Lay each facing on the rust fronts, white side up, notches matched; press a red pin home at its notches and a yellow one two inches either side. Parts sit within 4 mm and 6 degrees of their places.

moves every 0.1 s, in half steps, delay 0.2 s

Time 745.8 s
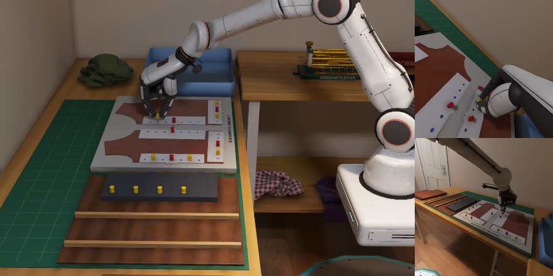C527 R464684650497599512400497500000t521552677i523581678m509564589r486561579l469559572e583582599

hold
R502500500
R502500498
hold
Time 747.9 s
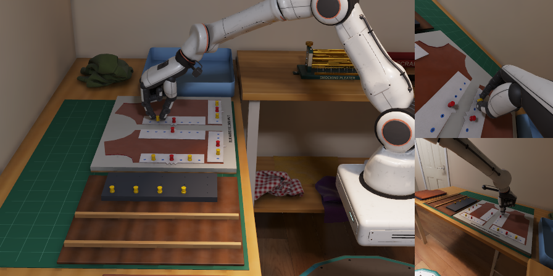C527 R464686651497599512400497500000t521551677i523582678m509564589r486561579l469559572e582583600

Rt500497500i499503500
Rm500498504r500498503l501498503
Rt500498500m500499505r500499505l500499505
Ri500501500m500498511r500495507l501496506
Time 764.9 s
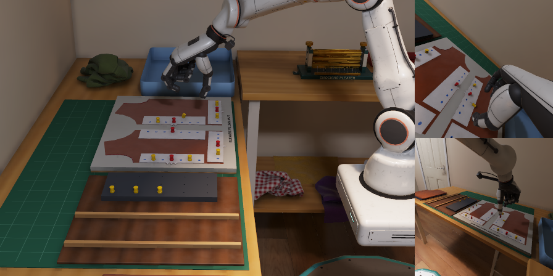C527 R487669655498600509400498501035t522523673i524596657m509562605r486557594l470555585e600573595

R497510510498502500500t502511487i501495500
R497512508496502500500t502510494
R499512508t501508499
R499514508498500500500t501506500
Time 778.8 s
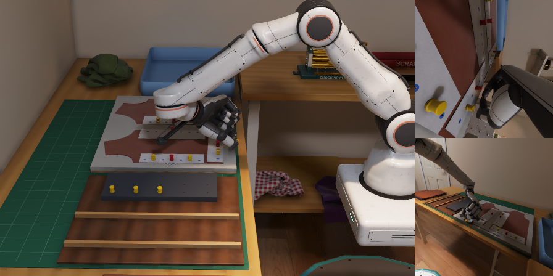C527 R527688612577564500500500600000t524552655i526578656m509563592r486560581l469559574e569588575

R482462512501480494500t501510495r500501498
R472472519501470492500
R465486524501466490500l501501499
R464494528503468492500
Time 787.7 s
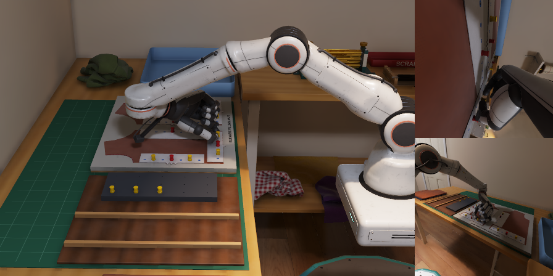C527 R512689624584554493509499600006t524547655i525586657m509562605r486558593l470555584e552609583

R486462498500486516500
R497462496501480522500
R502468496501478524500
R504468497499476528500
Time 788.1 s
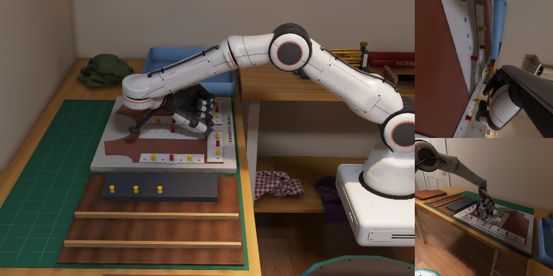C527 R508682625580560499502499600006t524547655i525586657m509562605r486558593l470555585e557601580

R504468497497474528500
R504468497497474528500
R504470497495478528500
R506474497495480526500
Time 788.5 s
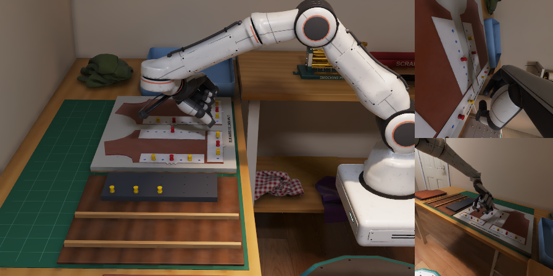C527 R508677625566575512483499598006t524547655i525586657m509562605r486558593l470555585e573585577

R506478499496484520500
R504482500496488514500
R502488500497492510500
R502494500
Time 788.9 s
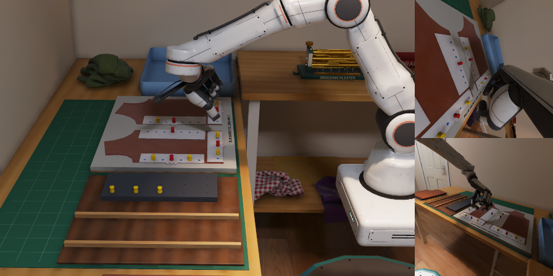C527 R508672624551585517469499595006t524547655i525586657m509562605r486558593l470555585e586576576

hold
R502498500500500500500
R502498500
Ri500501501
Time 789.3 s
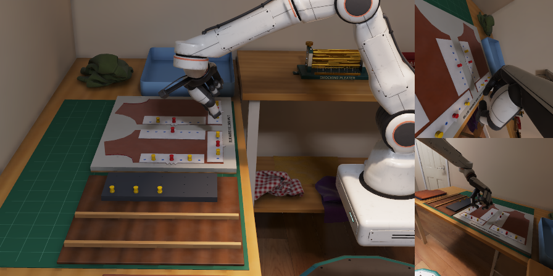C527 R508671624547586518467499594006t524547655i525586657m509562605r486558593l470555585e588575576

Rt500494508i498509510
Rt500475520i496530521
Rt499455522i495550519
Rt501449512i499544509
Rt498463501
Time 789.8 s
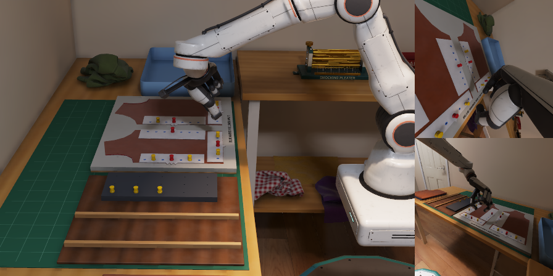C527 R508671624547586518467499594047t524522675i520619679m509562605r486558593l470555585e588575576

Rt498482497i502512497
Rt497493498
hold
hold
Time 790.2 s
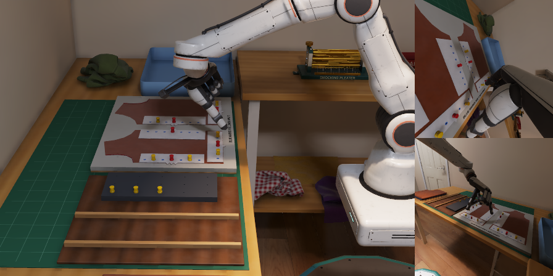C527 R508671624548586518467499594098t522486676i522646677m509562605r486558593l470555585e588575576

R504496500500498502500t500505501i500496501
R506496501500496502500t500511501i499490501
R506494501498494502500t500514501i499487501
R506496501498492504500t500513500i500489499
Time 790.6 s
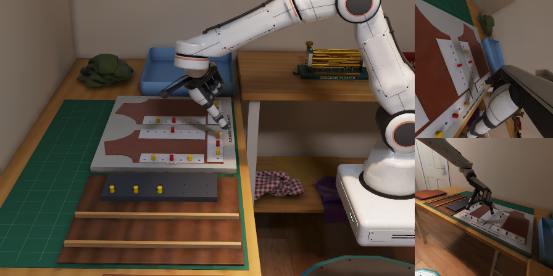C527 R508671624547587518465499594091t521490676i522642678m509562605r486558593l470555585e589574576

R506496501498490504500t500512500i500490500
R508496499497488506500t500513500i500488500
R508496499497486506500t500513500i500487500
R510496501497484506500t500512500i500489500
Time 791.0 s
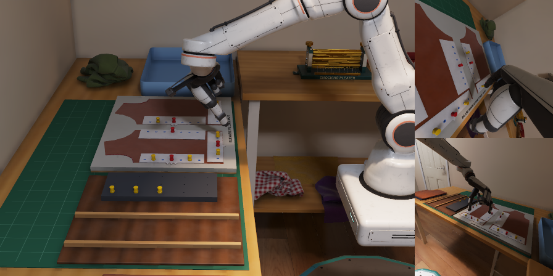C527 R509671624543588520458500591066t522507677i521626678m509562605r486558593l470555585e594572576

R510496501495484507500t500510500i500488500
R510496499493482507500t500510500i500488500
R510496499495482507500t500509500i500488500
R510498499495482507500t500509500i500488500
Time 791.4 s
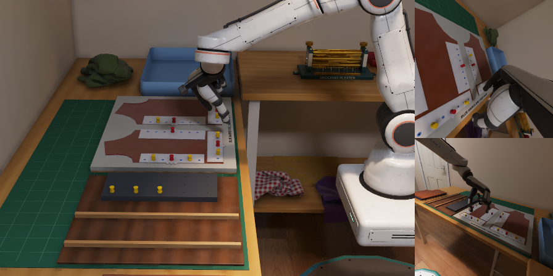C527 R510671624536591522447501585044t521521677i521610678m509562605r486558593l470555585e603569575

R510496499493482507500t500509500i500488500
R510496501493482507500t500510500i500488500
R510498501493482507500t500510500i501487500
R510498501493482505500t500511500i500494500
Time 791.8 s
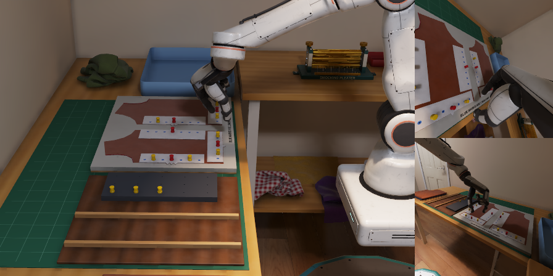C527 R511670624529593523435502576025t521532677i522595678m509562605r486558593l470555585e612567575

R510498501493482505500t500511500i500495500
R508500501493482505500t500502499i500495499
R508500501493482505500t501511496i502483495m500500497r500500497l500501497
R508500501493482505500t500503500i500499500m499500500r500500501l500501500
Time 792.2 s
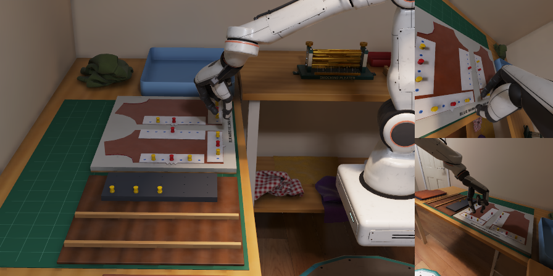C527 R513671624522595521425503566009t522544677i522587678m509562605r486558593l470555585e619566575

R508502501491482505500t500508498i501495498m500500499r500500499l500500499
R508502501491482505500t501516495i502488495m500500496r500500497l500500497
R508502503491482505500t499498501i499506501m500499501r500500501l500499501
R508504501492482503500t500500501i500501501m500499500r499500500l501500500
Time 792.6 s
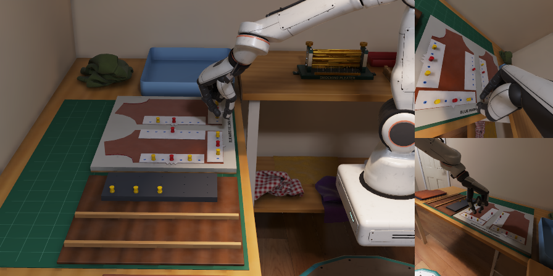C527 R514672624517597519416504555000t522554674i524575675m509562603r486558592l470556583e625565574

R506504501492482503500t499491504i498512504m500500503r500500503l501500503
R506502503492482503500t500495502
R506504503492482503500l500500501
R506504501492482503500
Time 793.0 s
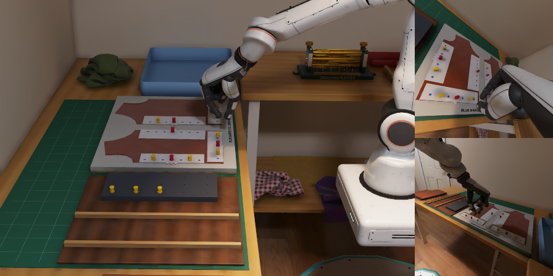C527 R515673624512598515409505542004t521548677i522584678m509562605r486557593l470556584e628565573

R506504501492482503500
R504504502492482501500
R504506502492482501500
R502506502492482501500
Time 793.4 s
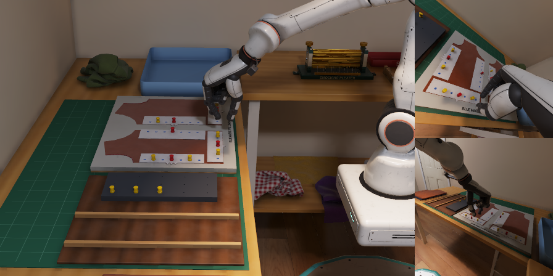C527 R516674624509599510404506529006t521547677i522586678m509562605r486557594l470556584e628565573

R502504502490482501500
R502504502490482501500
R504504502492482501500
R504506500494484499500
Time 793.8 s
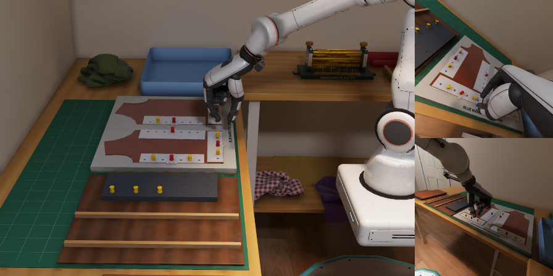C527 R516675624507600505401507515006t521547677i522586678m509562605r486557594l470556584e625565574

R502504500494486499500
R500504502494488499500
R500506500494490499500
R502510500496494500500
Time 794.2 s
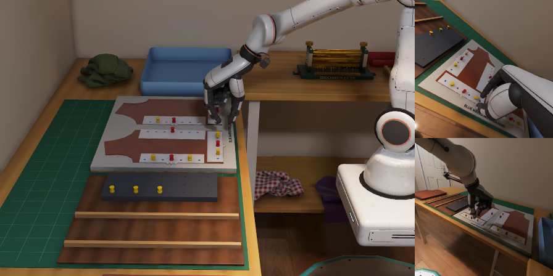C527 R516676624507600501400507503006t521547677i522586678m509562605r486557594l470556584e622565577

R502512500
R502512500
R500508500
hold
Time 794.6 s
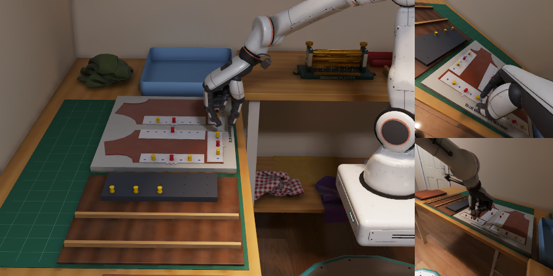C527 R516679624508600500400508500006t521547677i522586678m509562605r486557594l470556584e621566578

hold
R502498498
R502500498
R500506498500498500500
R500514498
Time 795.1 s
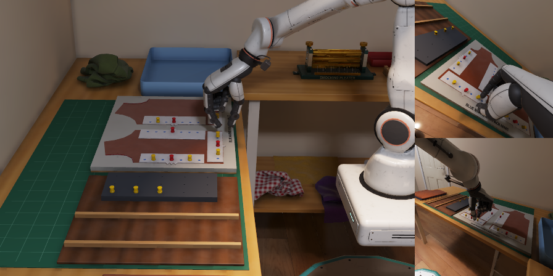C527 R516679624508600500400508501006t521547677i522586678m509562605r486557594l470556584e620566578

R500516498
R500514500
R502516500
R504524500502500500500
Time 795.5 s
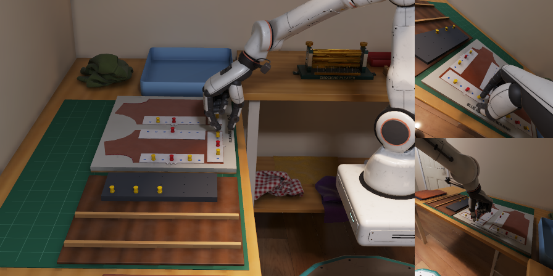C527 R516682624508600500400508500006t521547677i522585678m509562605r486557594l470556584e619566579

R504522500
Ri499504501
hold
Ri499505502
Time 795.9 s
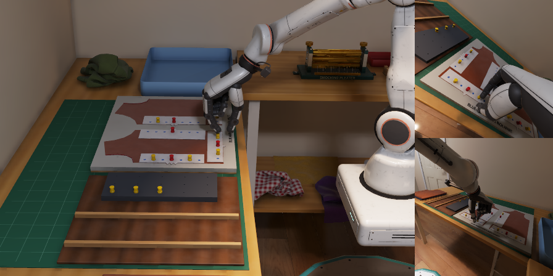C527 R516684624506600500400506500005t521547677i523583677m509562605r486557594l470556584e619566579

R504512498i499506502
R499504492
R492494479i498507502
R481482459500500500500
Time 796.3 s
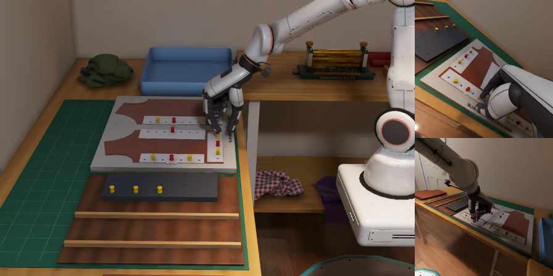C527 R515683623507600500400507500005t521547677i522584678m509562605r486557594l470556584e619566579

R471474440504500502500i500501500
R463474425505500505500i501498499
R454478412505500505500i501497499
R451484407503500504500
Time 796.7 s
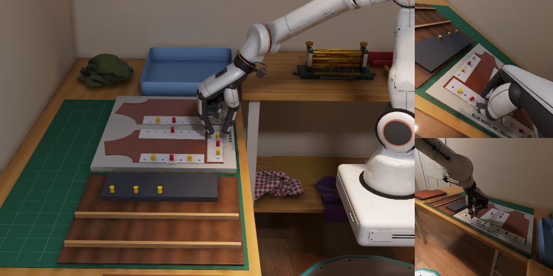C527 R509679612505600503400505500007t521547677i522588679m509562605r486557594l470556584e622566576

R453488408503500506500
R453494406503500506500
R453496406503500506500
R451500403501500506500
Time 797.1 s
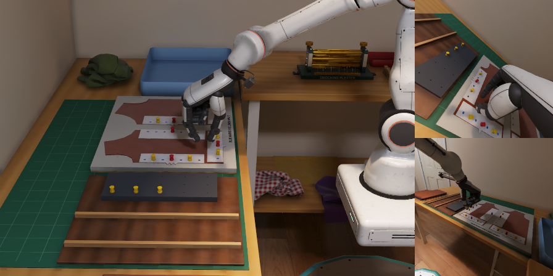C527 R498677592502600507400502500006t521547677i522586678m509562605r486557594l470556584e620566574

R453500406502500504500
R453500406503500504500
R453500406503500506500
R455504408501500506500
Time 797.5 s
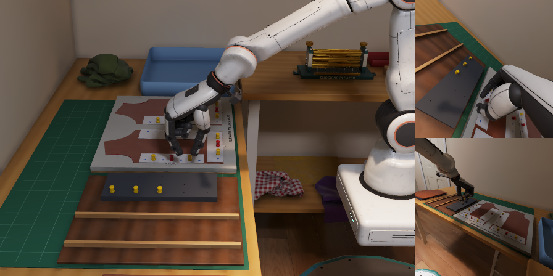C527 R487677571500599511400500500006t521547677i522586678m509562605r486557594l470556584e613567572

R454508412502500504500
R459512422502500504500
R469516440
R482522464
